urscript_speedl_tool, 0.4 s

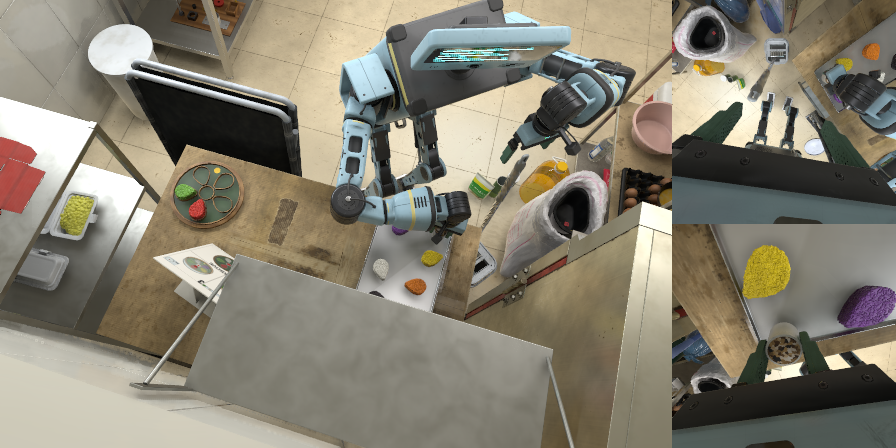R 356 1390 494, 0 100 0, -94 0 34, 43. L 508 1044 596, 0 100 0, -93 0 -37, 110. Base. Camera 2247, 1 94 35, 100 -1 0

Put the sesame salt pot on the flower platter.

speedl(in_tool([0.055, 0.200, -0.108, 0.00, -0.01, 0.18]), a=5) # right
rq_move(167) # right
speedl(in_tool([0.000, 0.000, 0.000, 0.00, 0.00, 0.00]), a=5) # left
rq_move(0) # left
set_base([0.000, 0.000, 0.000])
